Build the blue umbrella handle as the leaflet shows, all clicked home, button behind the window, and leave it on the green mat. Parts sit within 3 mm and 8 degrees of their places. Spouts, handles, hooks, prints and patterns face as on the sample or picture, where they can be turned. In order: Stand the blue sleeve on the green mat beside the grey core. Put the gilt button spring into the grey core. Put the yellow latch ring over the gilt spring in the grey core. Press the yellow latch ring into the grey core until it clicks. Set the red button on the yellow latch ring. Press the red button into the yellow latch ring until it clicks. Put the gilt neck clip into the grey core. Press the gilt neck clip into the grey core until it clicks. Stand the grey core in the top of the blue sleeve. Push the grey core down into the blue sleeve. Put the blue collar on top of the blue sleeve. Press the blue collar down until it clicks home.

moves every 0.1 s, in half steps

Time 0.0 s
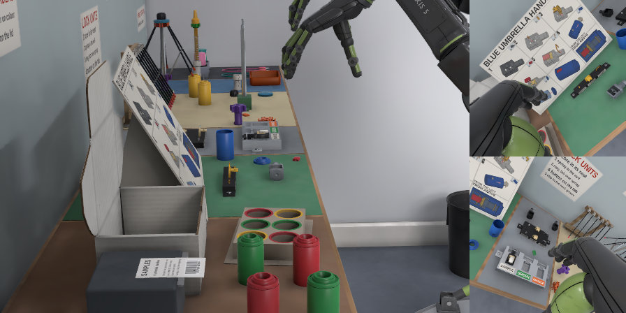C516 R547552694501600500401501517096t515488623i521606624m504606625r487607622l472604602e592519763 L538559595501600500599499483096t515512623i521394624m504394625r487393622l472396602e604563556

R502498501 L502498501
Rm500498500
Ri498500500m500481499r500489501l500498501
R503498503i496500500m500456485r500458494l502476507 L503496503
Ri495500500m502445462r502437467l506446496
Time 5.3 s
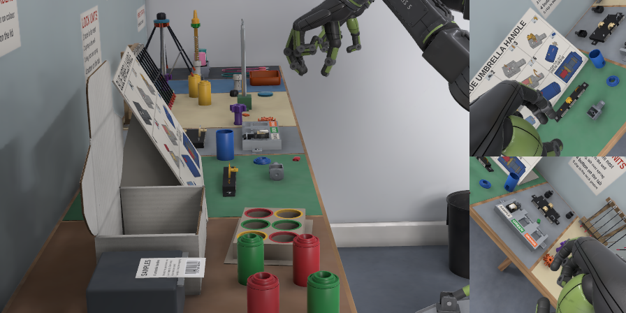C516 R563575740500600500404500473024t516520606i517574607m506544574r490540566l478539560e633543806 L536562617496600499594504467027t515474624i523432625m507432625r490460566l478461560e598558558

L509516576499518502500e485478505
L515520574500518500500e485476507
L519522569502518501500e490476505
L523524562502516501500e492474505
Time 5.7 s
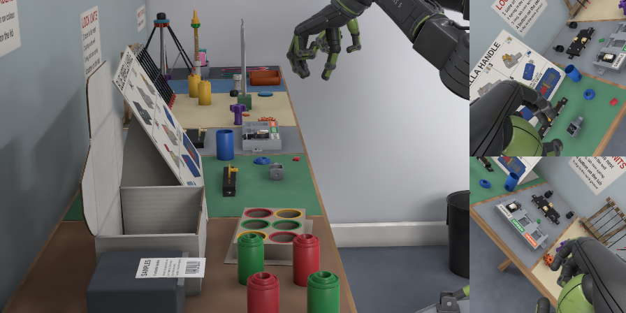C516 R563576740500600500404500473024t516520606i517574607m506544574r490540566l478539560e633544806 L539567633495600500589504454027t515474624i523432625m507432625r490460566l478461560e595553560

L525524557501514498500e492470503
L526524549501512496500e492474503
L526524540501512496500e495480502
Re502498501 L525522531500510496500e497482503
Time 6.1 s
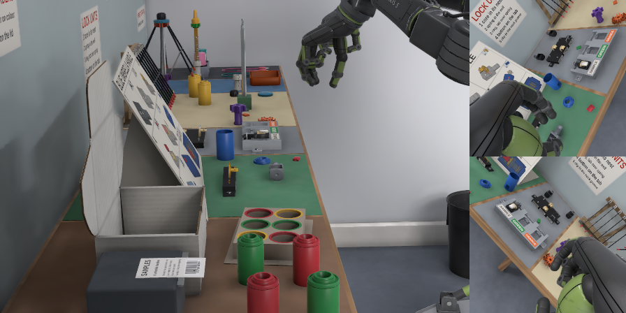C516 R563575740500600500404500473024t516520606i517574607m506544574r490540566l478539560e633543806 L545573643498600500584502446027t515474624i523432625m507432625r490460566l478461560e593547561

L519516522501506496500e496484505
L517514517501504498500e499488502
L511508511501504498500e499490502
L507504505e500498500
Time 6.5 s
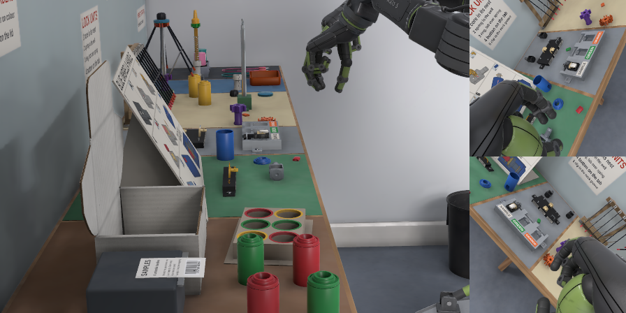C516 R563576740500600499404500473024t516520606i517574607m506544574r490540566l478539560e633543807 L548576646500600500582500443027t515474624i523432625m507432625r490460566l478461560e593544561

Le500500500
L503498499
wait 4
L501498498
hold
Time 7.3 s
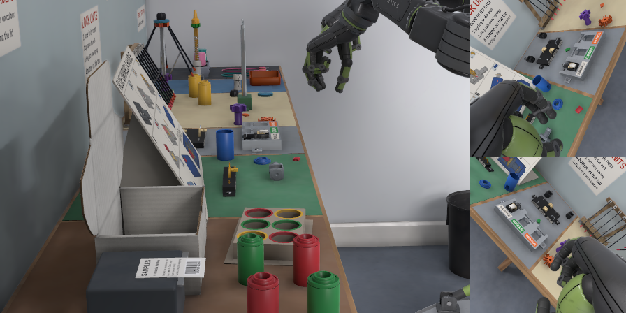C516 R563576740500600500404500473024t516520606i517574607m506544574r490540566l478539560e633543806 L548576646500600500582500443027t515474624i523432625m507432625r490460566l478461560e593544561

hold
hold
B502505502
B507515506
B514526511
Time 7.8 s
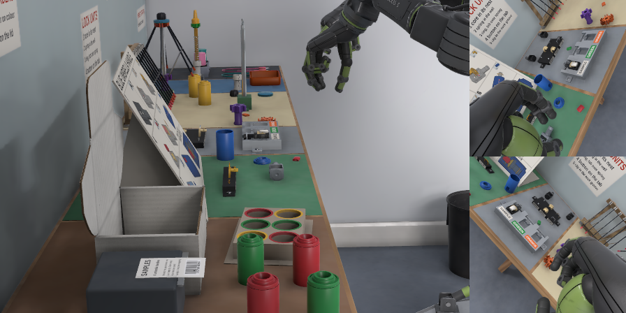C516 R562575738499600499404499473024t516520606i517574607m506544574r490540566l478539560e630543804 L547575644500600500583500444027t515474624i523432625m507432625r490460566l478461560e592544558

B519537516
B523546520
B525552522
B526555523
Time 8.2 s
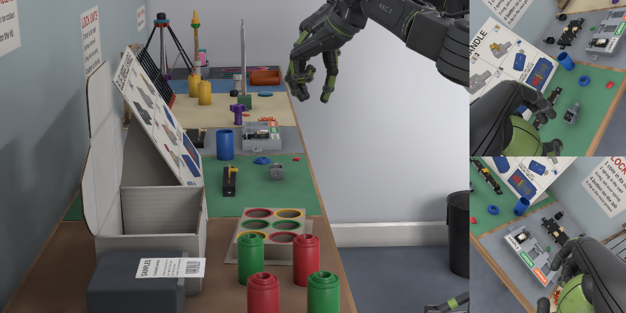C516 R545575713500600500406500467024t516520606i517574607m506544574r490540566l478539560e610543784 L536576619500600500586500449027t515474624i523432625m507432625r490460566l478461560e587544537

B526555523
B525552522
B523546520
B519538516
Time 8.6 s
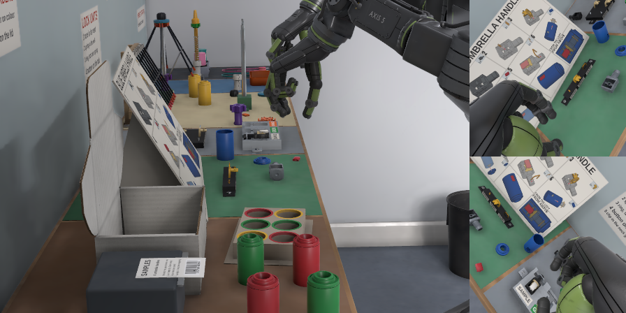C516 R528576684500600500408500461024t516520606i517574607m506544574r490540566l478539560e589543760 L525576589500600501589500455027t515474624i523432625m507432625r490460566l478461560e582544511

B514528512
B508516507
hold
hold
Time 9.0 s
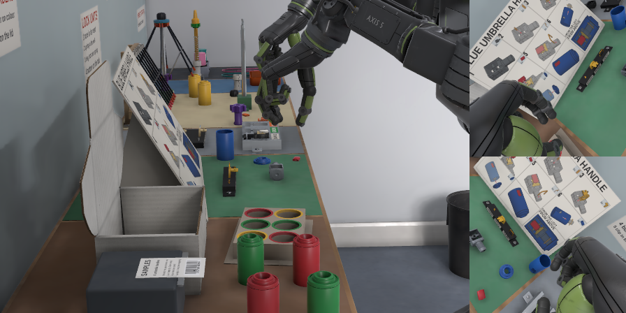C516 R523575673500600500409500459024t516520606i517574607m506544574r490540566l478539560e582543751 L522576578500600501590500457027t515474624i523432625m507432625r490460566l478461560e580544502

hold
hold
hold
hold
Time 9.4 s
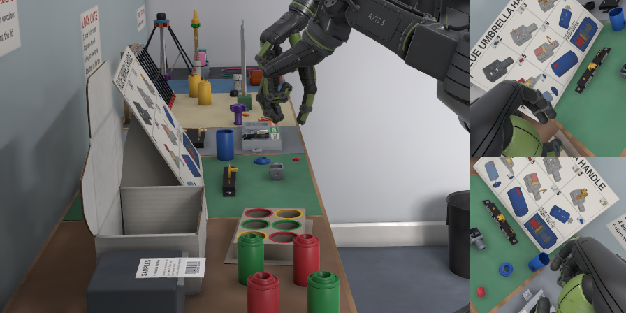C516 R523576674500600499409500459024t516520606i517574607m506544574r490540566l478539560e582543751 L523576579500600500590500457027t515474624i523432625m507432625r490460566l478461560e580544502

hold
hold
R485514499500502500500t500499500i499503500 L493484512500502500500
R465530497t499495502i499505502 L485474522500508500500
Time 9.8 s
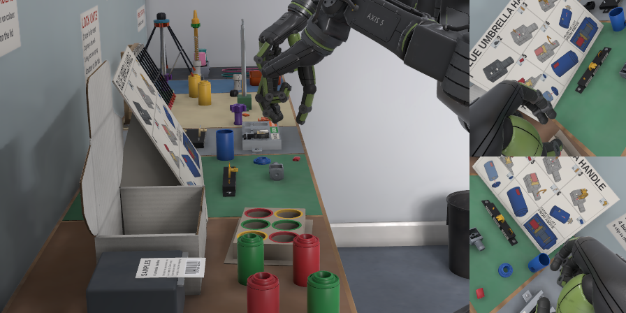C516 R522577674500600500409500459025t516519606i516575607m506544574r490540566l478539560e581543750 L522575580500600501590500456027t515474624i523432625m507432625r490460566l478461560e579544503

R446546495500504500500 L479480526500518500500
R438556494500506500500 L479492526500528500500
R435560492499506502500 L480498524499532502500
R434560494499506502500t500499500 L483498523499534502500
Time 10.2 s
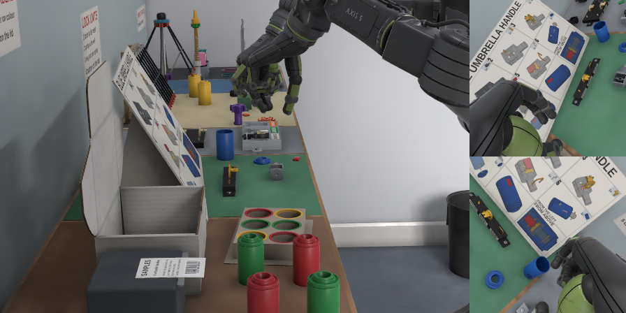C516 R508589672500600500407500463032t515515608i516579609m506544574r490540566l478539560e574548746 L517573586500600500580500440027t515474624i523432625m507432625r490460566l478461560e573544507

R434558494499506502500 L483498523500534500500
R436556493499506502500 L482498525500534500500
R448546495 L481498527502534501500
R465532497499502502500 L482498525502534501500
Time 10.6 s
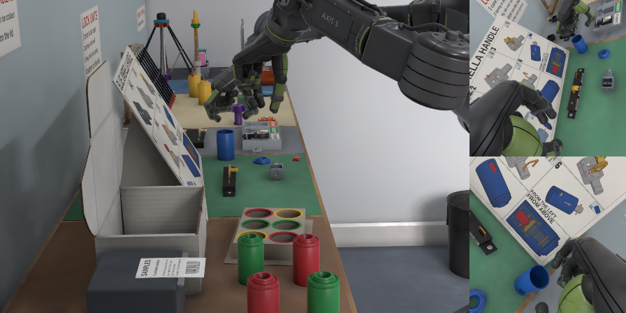C516 R495602671500600499406500466032t515514608i516579609m506544574r490540566l478539560e566554739 L512572591501600500562500421027t515474624i523432625m507432625r490460566l478461560e567545511

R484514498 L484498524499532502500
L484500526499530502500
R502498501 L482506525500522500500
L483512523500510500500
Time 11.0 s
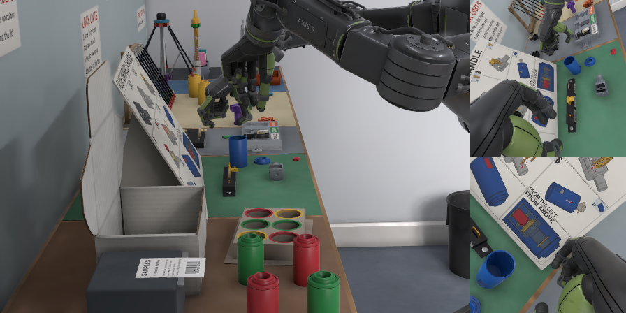C516 R492604671499600499406499467032t515514608i516579609m506544574r490540566l478539560e565555738 L508573597501600500543500410027t515474624i523432625m507432625r490460566l478461560e561547518

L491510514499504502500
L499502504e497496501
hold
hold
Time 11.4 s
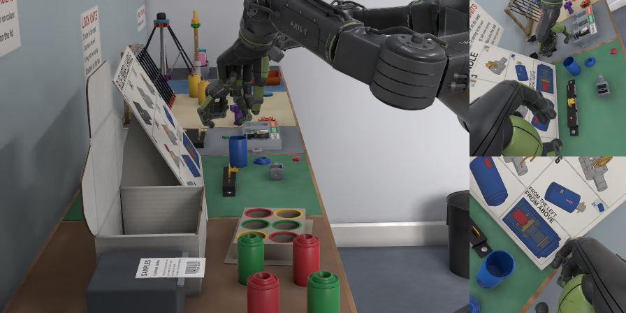C516 R492604671499600499406499467032t515514608i516579609m506544574r490540566l478539560e565555738 L506574599500600500541500409027t515474624i523432625m507432625r490460566l478461560e560547519

hold
hold
R508488486
R516480470
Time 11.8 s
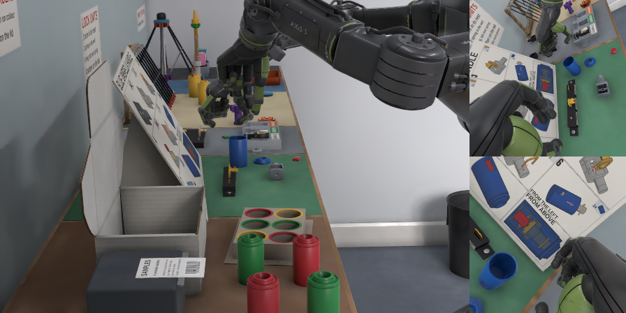C516 R493602669499600499406499467032t515514608i516579609m506544574r490540566l478539560e565555738 L506575599500600500541500409027t515474624i523432625m507432625r490460566l478461560e560547519

R526484450501500498500
R532494439
R528506449
R519512467
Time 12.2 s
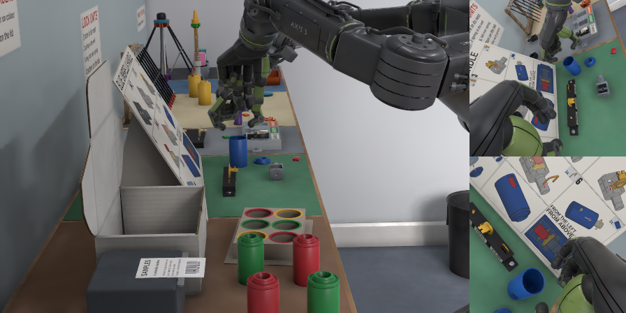C516 R499603658500600499406500467032t515514608i516579609m506544574r490540566l478539560e561555734 L506575598500600500541500409027t515474624i523432625m507432625r490460566l478461560e560547519

R510508485
hold
hold
hold
R500508494
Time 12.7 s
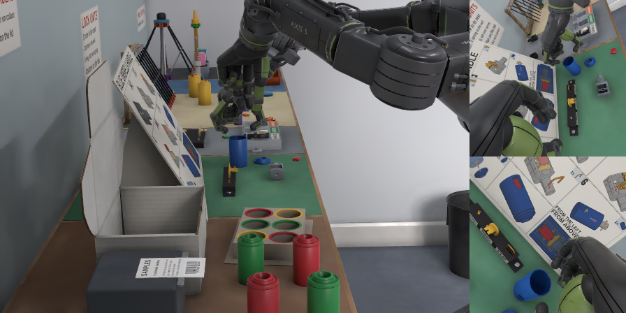C516 R500603656501600499406500467032t515514608i516579609m506544574r490540566l478539560e560555733 L506575599500600500541500409027t515474624i523432625m507432625r490460566l478461560e560547519

R498518489
R499520491
R501518496
R502518501
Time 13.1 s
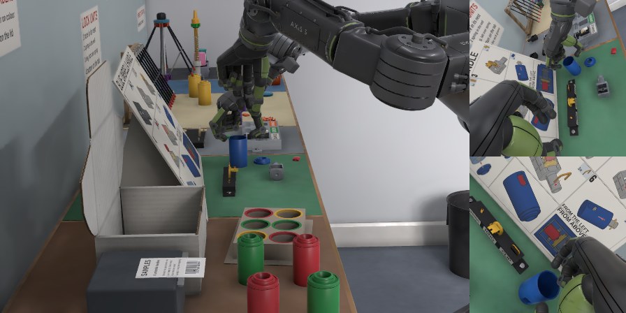C516 R499608655501600499406500467032t515514608i516579609m506544574r490540566l478539560e559558731 L506575598500600500541500409027t515474624i523432625m507432625r490460566l478461560e560547519

R502518501
R502510501
hold
hold
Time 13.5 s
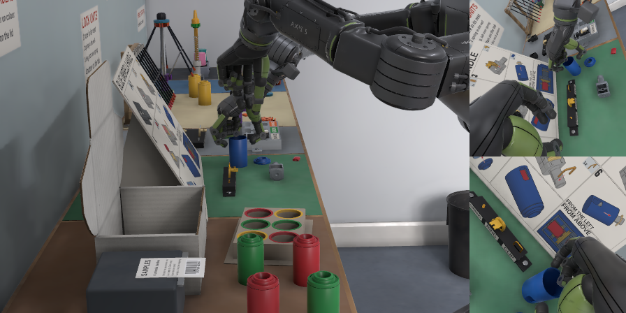C516 R499610655500600499406500467032t515514608i516579609m506544574r490540566l478539560e559559731 L506575598500600500541500409027t515474624i523432625m507432625r490460566l478461560e560547519

Rt501505498i501495498
hold
hold
Rt501505499i501495500
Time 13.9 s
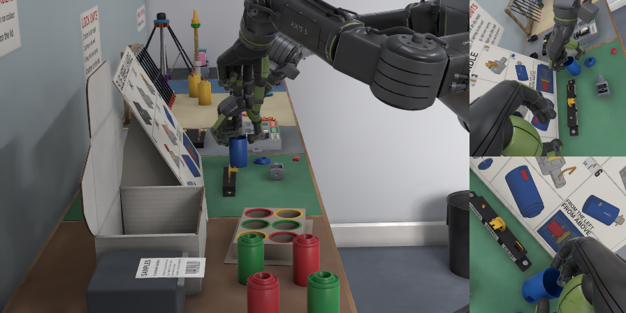C516 R499610655500600499406500467025t516519606i516574607m506544574r490540566l478539560e559559731 L506575598500600500541500409027t515474624i523432625m507432625r490460566l478461560e560547519

hold
Ri500495500
Rt500499500i500499500
Rt499502500i500496499m500500498r500500498l500500499
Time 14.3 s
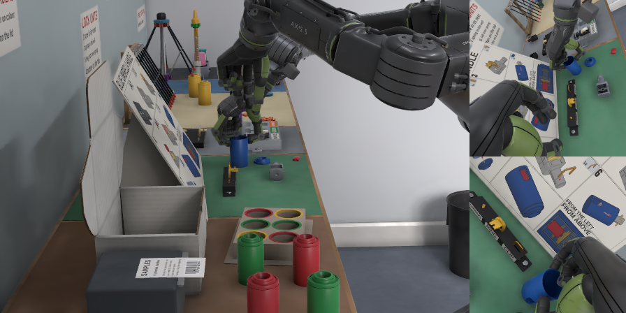C516 R499610655500600499406500467022t517520606i517571608m506544574r490540566l478539560e559559731 L506575598500600500541500409027t515474624i523432625m507432625r490460566l478461560e560547519

Rt500505499i501494498m500500497r500500497l501500497
Rt500507498i501493497m500500497r500500497
Rt501508498i501492497m500500497r500500497l501501497
Rt501508498m500500497r500500497
Rm500500497r500500497l500500498
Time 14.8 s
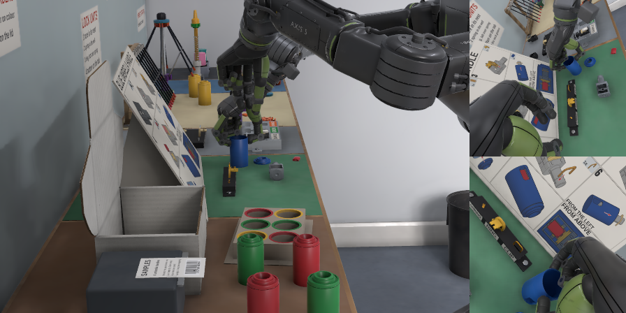C516 R499610655501600499406500467021t517522606i517571607m506544570r490540562l479540556e559559731 L506575598500600500541500409027t515474624i523432625m507432625r490460566l478461560e560547519

Rm500500497r500500497l500500498
hold
R502484501m500500497r500501497l500501498
R502460501
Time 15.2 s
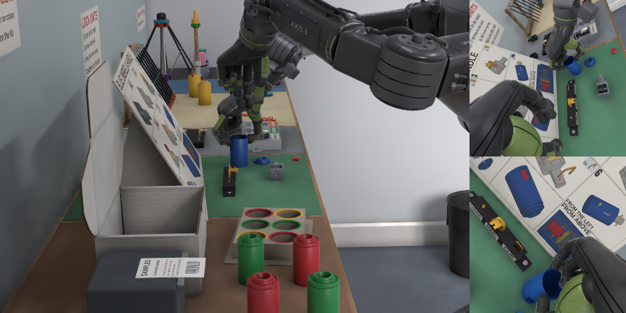C516 R500609655501600499406500467021t517522607i517571607m506544566r490540559l479540553e559558731 L506575598500600500541500409027t515474624i523432625m507432625r490460566l478461560e560547519

R505442493499504502500m500500497l500501498e493468497
R512442479500512500500
R521458461500522500500m500501498r500501499
R529480447500530500500
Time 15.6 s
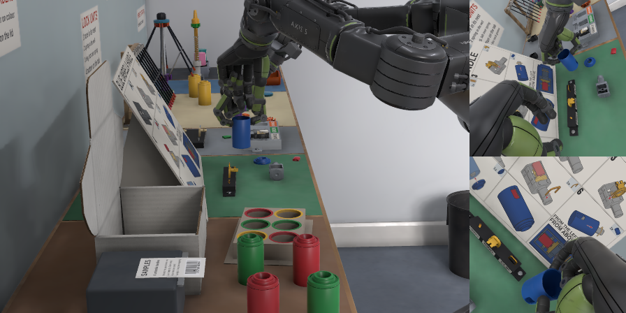C516 R502599650500600499403500476021t517522607i517571607m506544563r490541557l478541552e556553728 L506575599500600500541500409027t515474624i523432625m507432625r490460566l478461560e560547519

R534494440500536500500
R534498438500538500500r499501499l500501499
R534498440500538500500
R534498440500538500500
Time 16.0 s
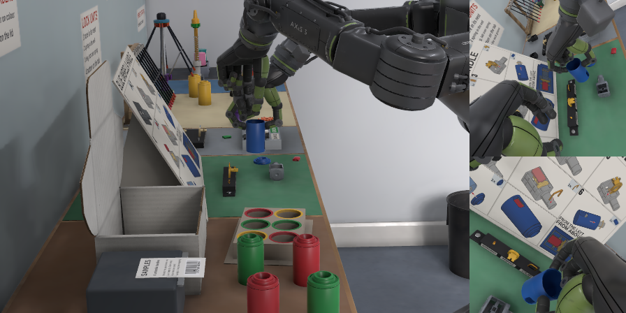C516 R509598637500600499400500504021t517522607i517571607m506545563r490542556l478542551e547553713 L506575598500600500541500409027t515474624i523432625m507432625r490460566l478461560e560547519

R534498438500536500500e466490410
R534500438500536500500e471472408
R534498438500538500500e477462403
R532496439498538499500e485464404 Le498498499
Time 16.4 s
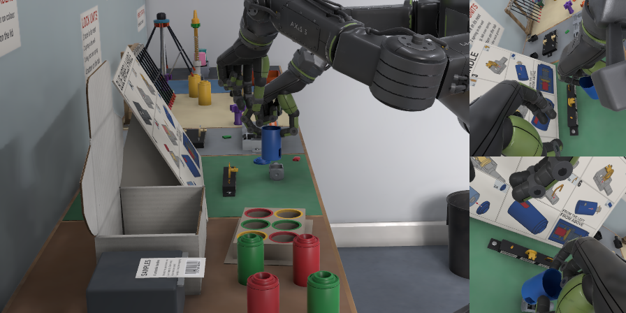C516 R517598623499600500405500532021t517522607i517571607m506545563r490542556l478542551e541548692 L506574598500600500541500409027t515474624i523432625m507432625r490460566l478461560e559547519

R533502442498536499500e492490409
R531506446500534500500e497508411
R525524458501526498500
R513552477499514497500
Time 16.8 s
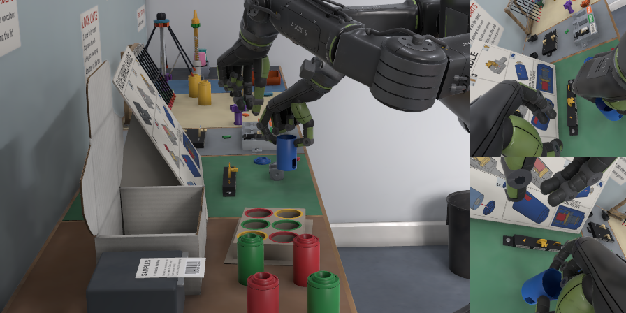C516 R523601611500600500416500554021t517522607i517571607m506545563r490542556l478542551e541548674 L506575598500600500541500409027t515474624i523432625m507432625r490460566l478461560e559547519

R507558494498506499500
R502542501
R502522501
hold
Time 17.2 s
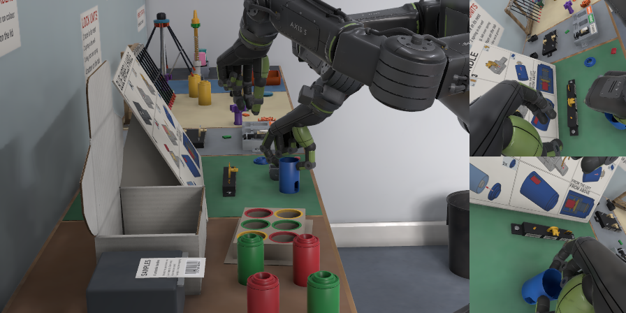C516 R523610610500600499418500557021t517522606i517571607m506545563r490542556l478542551e541554672 L506575598500600500541500409027t515474624i523432625m507432625r490460566l478461560e559547519

hold
hold
Rt499506498i501493498r500501500
Rt500502500i501498500
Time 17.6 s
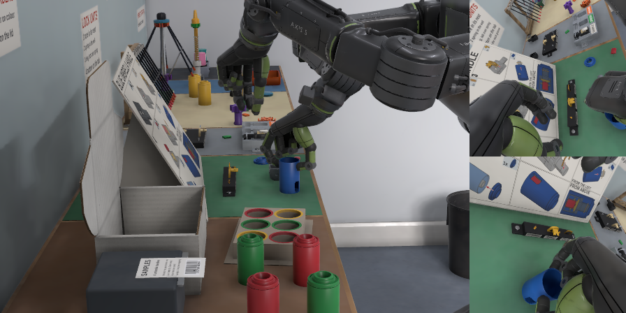C516 R524610610500600499417500556021t517522606i517571607m506545563r490542556l478542551e541554672 L506575598500600500541500409027t515474624i523432625m507432625r490460566l478461560e559547519

Rt500499500i500501500r500499500
Rt500496500i500503500r500499500
Rt498495501i499505500
R501500503t498492503i498508502m500499505r500499504l501498503
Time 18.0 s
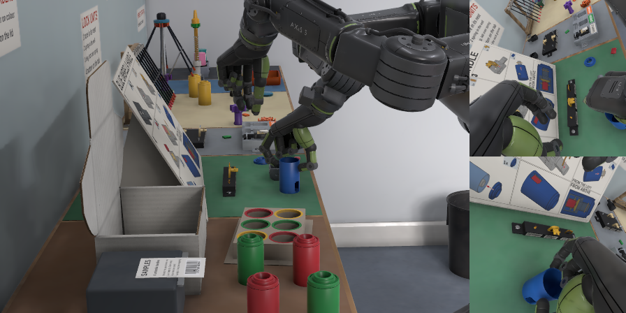C516 R524611610500600499417501556028t516517607i516575608m506545563r490542556l478542551e541554672 L506575598500600500541500409027t515474624i523432625m507432625r490460566l478461560e559547519

Rt499496502i499506502m500499506l501497505
Ri499503501r500499507l500499503
R502496501m500500504l500499505
R502486501m500500505r500500504
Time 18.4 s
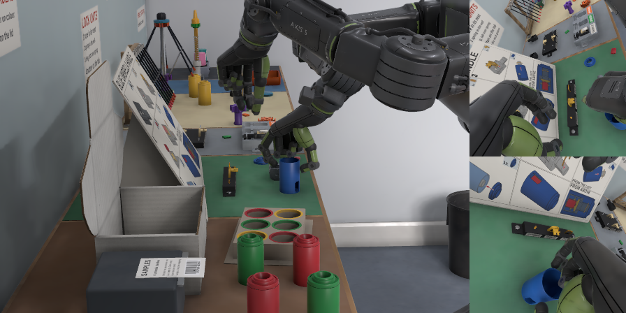C516 R524610610500600499417501556032t516514609i515580609m506544570r490540563l478539557e541554672 L506575598500600500541500409027t515474624i523432625m507432625r490460566l478461560e559547519

R501474503m500500508l501499504
R501468503m500500504r500500502
R504472501
R502482501
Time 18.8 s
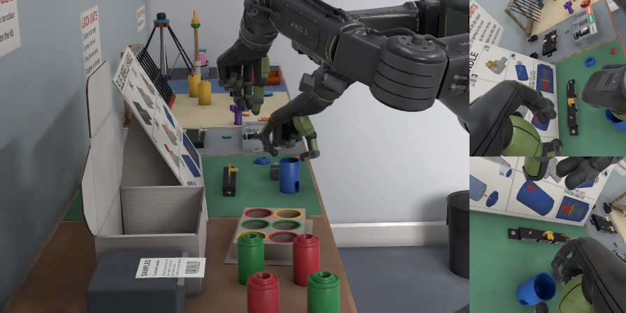C516 R524605610500600499417501556032t516514609i515580609m506544575r490540566l479539559e541551672 L506575598500600500541500409027t515474624i523432625m507432625r490460566l478461560e559547519

hold
R501498503
hold
R501496503t501505498i501494498
R499480502502498501500t502512498i502488499
R497464503502494501500
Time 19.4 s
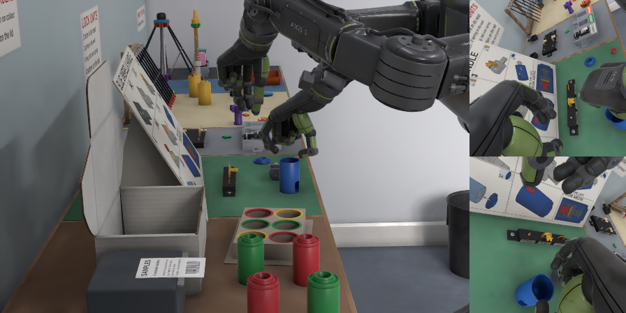C516 R523603610500600500417500556025t517519607i516574608m506544575r490540566l479539559e541549672 L506575598500600500541500409027t515474624i523432625m507432625r490460566l478461560e559547519

R490470503506484500500t501510499i502488500e500460506
R481486504509474499500i500494500e500460504
R475494503511468498500t500504500i500494500
R475496503511466498500t500505500i500496500 L501502498
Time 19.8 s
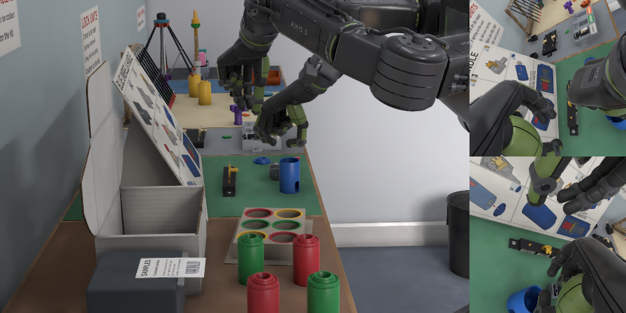C516 R519599611500600506408498540009t517529607i518563608m506544575r490540566l479539559e541542674 L506575598500600500541500409027t515474624i523432625m507432625r490460566l478461560e559547519

R477498504511466498500t500501500i501497499 L501520481
R477498504511466500500t500504497i502490495m500500498r500500498l500501499 L500542460
R477498504511468500500t500502500i500499500m500500499r500500501l500500501 L498560439
R477498504511468498500t500502499i500497499r500500501l501500500 L496570432498498499500
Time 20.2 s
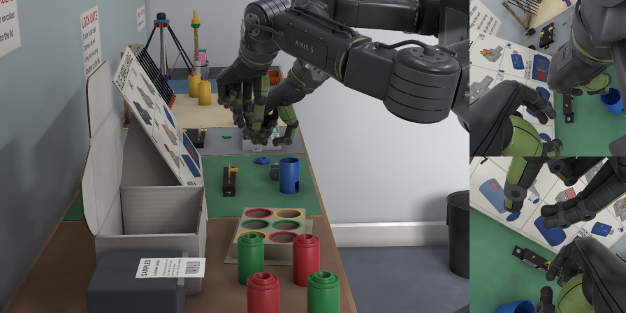C516 R514599612499599515401497515001t517534605i519556606m506544573r490540565l479539559e541539677 L506583590500600500541500409027t515474624i523432625m507432625r490460566l478461560e564551514

R475498503511468498500t501509496i501494497m500500498r500500498l500500498 L499564442
R476498506511466500500t500500501i499502501m500500501r501500500l501500500e499506519 L499548459
R478498507510466502500i499504502r500500501l500500501e499508519 L500524478
R479498505510468506500e501502515 Le503496497
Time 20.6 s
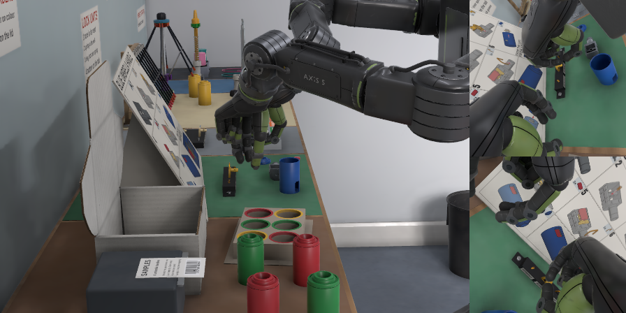C516 R508599612495597523401497489000t518536606i519557607m506543574r490540566l479539559e541539681 L505594580500600500542499409027t515474624i523432625m507432625r490460566l478461560e570556510

R479498505510468508500
R479498505510466506500
R479498505510466506500
R479498505509468505500
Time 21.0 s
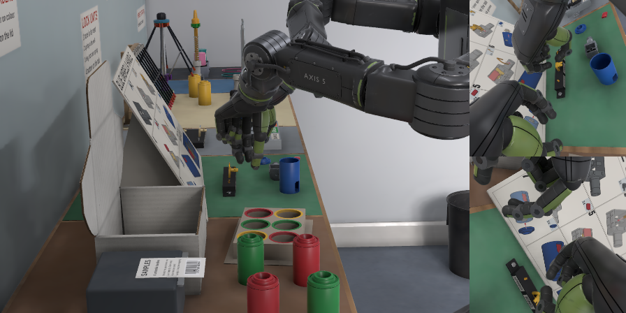C516 R502599613483595528407494464002t517534607i518559608m506544574r490540566l479539560e541538684 L505594580500600499542499409027t515474624i523432625m507432625r490460566l478461560e570555509

R479498505509468505500
R478500507510468506500
R479504505510468506500
R481512504509472505500
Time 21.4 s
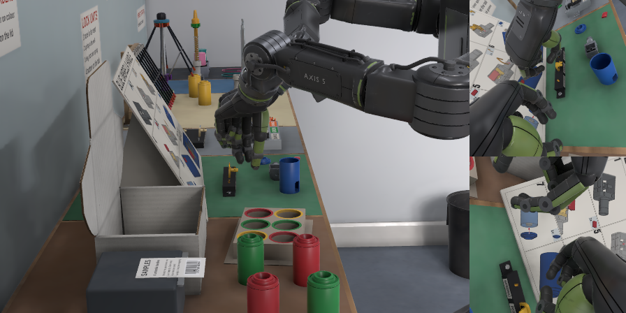C516 R496600614472591530419494441002t517534607i518559608m506544574r490540566l479539560e541537688 L505594580500600499542499409027t515474624i523432625m507432625r490460566l478461560e570555509

R487538506505482504500
R494562504501490503500
R499566502
R502552501
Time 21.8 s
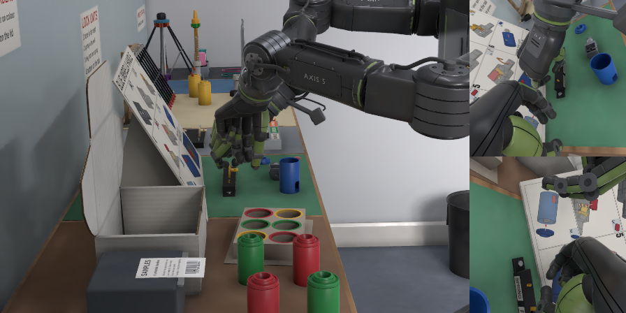C516 R494611614468590529425494434002t517534607i518559608m506544574r490540566l479539560e541543689 L505594580500600499542499409027t515474624i523432625m507432625r490460566l478461560e570555509

R502528501
hold
hold
R504496501500498500500
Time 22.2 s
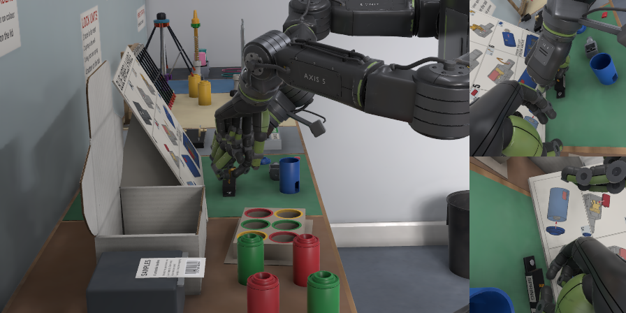C516 R494615614467590529425494434002t517534607i518559608m506544574r490540566l479539560e541546688 L505594580500600499542499409027t515474624i523432625m507432625r490460566l478461560e570555509

hold
R501498503
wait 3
L503498503
hold
hold
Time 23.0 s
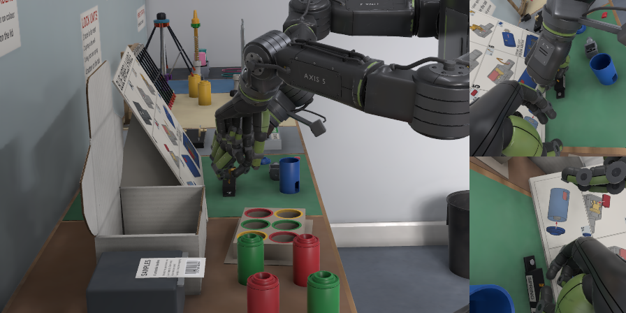C516 R494615614467590529426494433002t517534607i518559608m506544574r490540566l479539560e541545689 L505594580500600499542499409027t515474624i523432625m507432625r490460566l478461560e570555509

L501498503
hold
R499502502
R499510502
R499510502
hold
